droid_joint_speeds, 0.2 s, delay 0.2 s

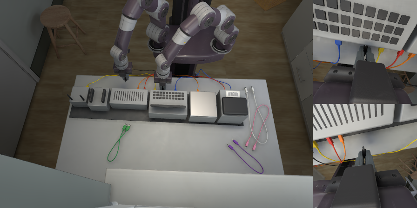R joints 38 0 24 120 0 36 -37, 285 -367 92, 0 0 -100, -1 -100 0, 10. L joints -55 28 18 94 -8 37 61, 318 -152 47, 10 0 -99, -1 -100 0, 10. Torso joints 623. Base. Camera 914 -140 1139, -41 -4 -91, -5 100 -2

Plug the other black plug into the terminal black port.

[0.00, 0.00, 0.00, 0.00, 0.00, 0.00, 0.00, 1.00, 0.01, 0.06, -0.03, -0.08, 0.01, 0.05, -0.02, 0.94, 0.000, 0.000, 0.000, 0.00]
